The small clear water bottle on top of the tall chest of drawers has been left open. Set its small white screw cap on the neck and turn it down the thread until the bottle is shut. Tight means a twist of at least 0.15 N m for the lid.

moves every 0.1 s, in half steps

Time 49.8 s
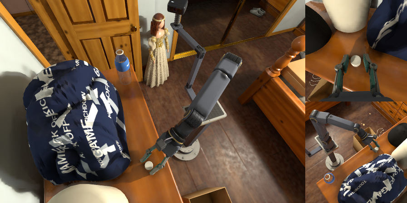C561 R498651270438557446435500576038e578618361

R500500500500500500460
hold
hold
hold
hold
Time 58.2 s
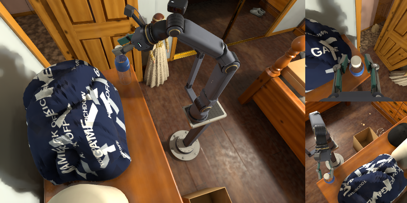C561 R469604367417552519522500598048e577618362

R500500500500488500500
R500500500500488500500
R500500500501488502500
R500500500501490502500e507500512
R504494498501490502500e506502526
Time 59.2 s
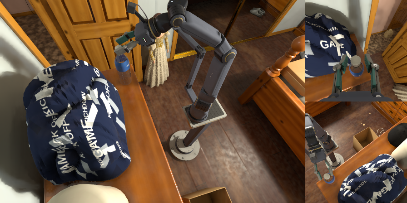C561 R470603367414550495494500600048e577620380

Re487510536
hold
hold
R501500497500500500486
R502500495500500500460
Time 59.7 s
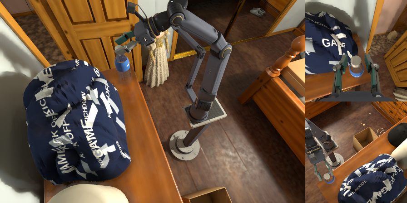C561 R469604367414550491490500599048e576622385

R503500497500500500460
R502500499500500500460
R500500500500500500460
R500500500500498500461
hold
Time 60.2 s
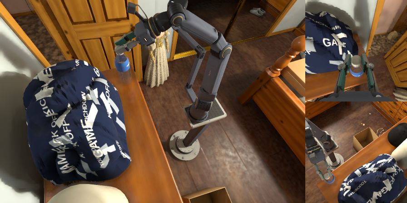C561 R469604367414550490489500599029e576622385

hold
hold
R500500500499502498500
R497504499499508498500
R497508499499516498500
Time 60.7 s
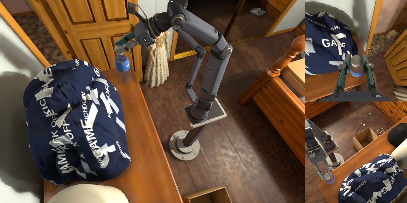C561 R469604367414550494493500600028e576621384

R499510498501526497500
R499512498501534497500
R497512499501538497500
R497512499500538496500
R497512499498538496500
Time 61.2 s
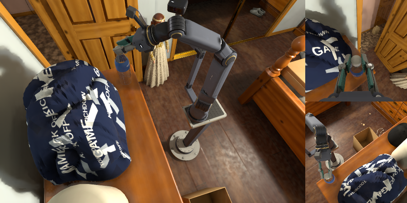C561 R469604366416550521525500597028e576619373

R497512499498538496500
R497512499500538496500
R497512499501538497500
R497512499499540498500
R497512499498540496500
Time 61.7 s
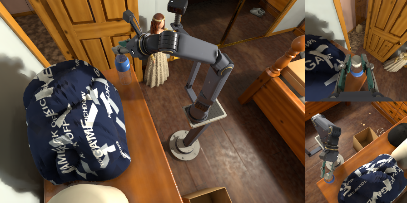C561 R469604366429550550558500582028e569618359

R497512499498538496500
R497512499498538496500
R497512499498538496500
R497510499499538498500
R497510499499532498500
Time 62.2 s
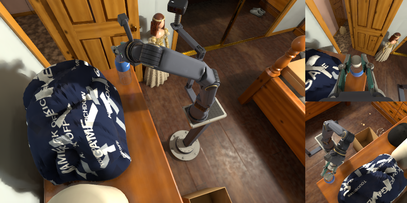C561 R469604366450550571582500557028e555622343

R497510499498526496512
R497508499499516498500
R498504501499506498519
hold
R500498500500500500500
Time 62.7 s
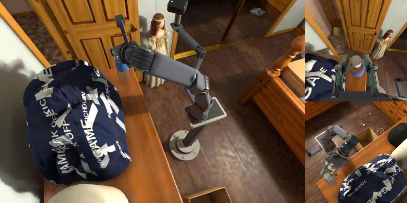C561 R469605366458551575587500549046e546626339

hold
R502500499500496500500
R503498501500482500500
R501496502501466502500
R501498502501450502500
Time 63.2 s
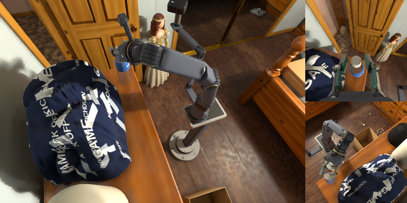C561 R469604366444550566576500565047e555622343

R503500501500436500500
R503500501500424500500
R501500502500420500500
R501500502498422501500e548510606
R501498502498428501500e524516594
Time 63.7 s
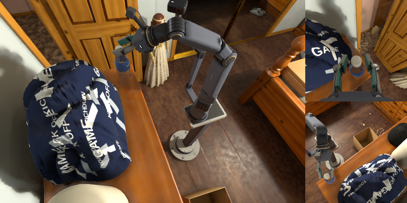C561 R469604366414550514516500599047e576619372

R501500502500442500500e505518576
R502500504500458500500
R501500502500476500500
hold
hold
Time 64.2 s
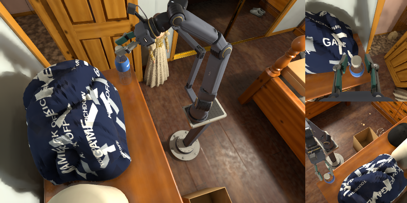C561 R469604367414550491489500599047e576622385

hold
R500500500500500500486
hold
R501498502
hold
R500500500
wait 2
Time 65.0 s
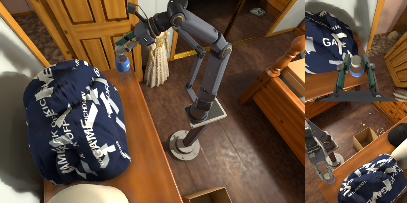C561 R469604367414550490489500599034e576622385

hold
R500500500499500498466
hold
hold
hold
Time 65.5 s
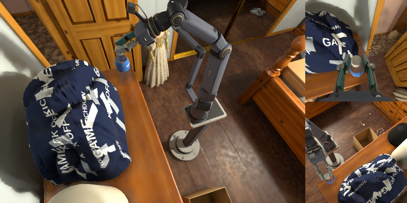C561 R469604367414551490489500599033e575622385

hold
hold
hold
hold
hold
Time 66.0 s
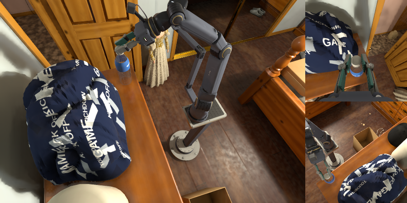C561 R469604367414551490489500599028e575622385

hold
R500502500500506500500
R500508500500512500500
R499510498499522498500
R497512499500530496500
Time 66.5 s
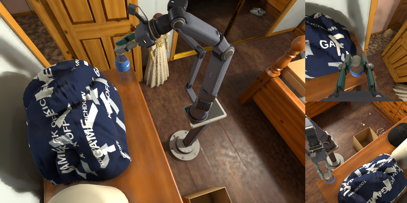C561 R469604367413550501501500600028e577621382

R497512499500536496500
R497512499498538496500
R499512498501538497500
R499512498501538497500
R497512499498538496500
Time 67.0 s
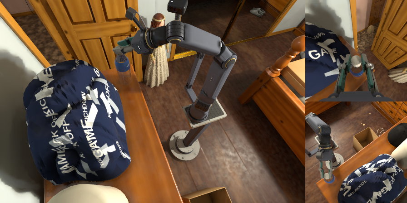C561 R469604366419550530535500594028e575618369

R497512499498538496500
R497512499498540496500
R497512499498540496500
R497512499498538496500
R497512499499538498500
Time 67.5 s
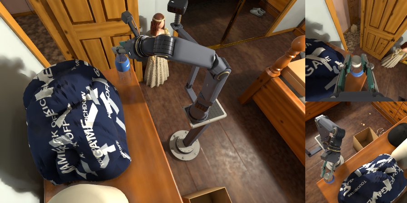C561 R469604366435550557566501575028e566618354

R497512497499538498500
R497512499498538496500
R497512499498536496500
R497510499499530498500
R497510499499520498512
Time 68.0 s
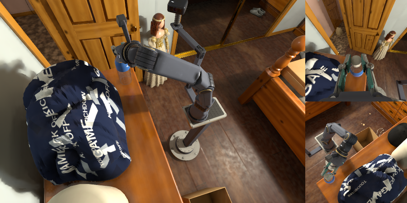C561 R469604366455550574586501551028e550624340

R498506501499510498500
R498504501499504498520
hold
R500500500500500500500
hold
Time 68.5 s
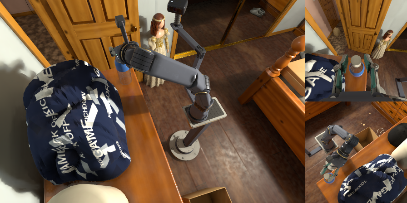C561 R469605366458550575587500549048e547625339

hold
hold
R502498499500490500500
R503496501500474500500
R502498504500458500500
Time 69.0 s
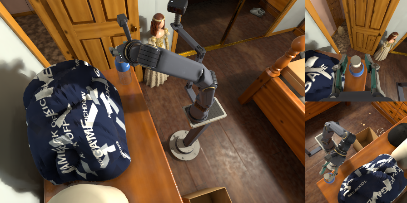C561 R469604366448550569580500560048e553623342

R501500502500442500500
R502500499500428500500
R503500501500420500500
R503500501498420501500e560506614
R503498501498424501500e535514602
